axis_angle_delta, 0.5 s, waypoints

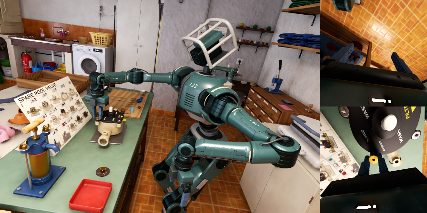R 586 -56 953, -1 0 -100, -86 52 1, 23. L 281 403 853, 0 0 -100, 0 100 0, 110. Base. Camera 571 916 1437, -29 -88 -38, -96 27 12

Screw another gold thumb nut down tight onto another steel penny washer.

right rotation: 0.01 0.00 1.00 48.4; gripper: 3.4
left position: 0.0 0.0 0.0
base: 0.0 0.0 0.0
